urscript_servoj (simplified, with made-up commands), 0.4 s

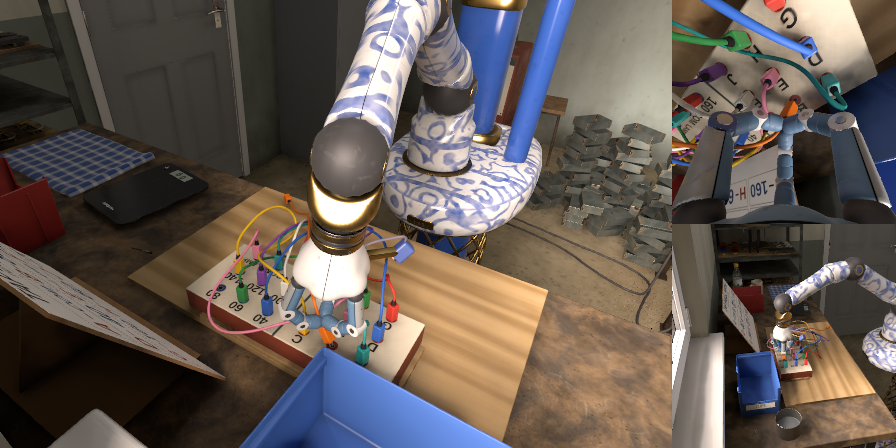R joints -1 49 14 65 -18 70 -3, 637 57 87, -2 -12 -99, 94 34 -5, 1, tips 0 -9 133, 5 3 130, -8 6 133. Torso joints 576. Base. Camera 968 264 521, -71 -41 -58, -52 85 3
servoj([-0.0159, 0.8607, 0.2495, 1.1296, -0.3204, 1.2221, -0.0460])
rq_move(254)
set_thumb([0.000, -0.009, 0.133])
set_index([0.005, 0.003, 0.130])
set_middle([-0.008, 0.006, 0.133])
set_torso([0.576])
set_base([0.000, 0.000, 0.0000])

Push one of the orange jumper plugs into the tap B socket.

servoj([0.0225, 0.8511, 0.2917, 1.1588, -0.2604, 1.1709, -0.0696])
rq_move(255)
set_thumb([0.000, -0.001, 0.128])
set_index([-0.001, -0.001, 0.125])
set_middle([0.003, -0.001, 0.125])
set_base([0.000, 0.000, 0.0005])
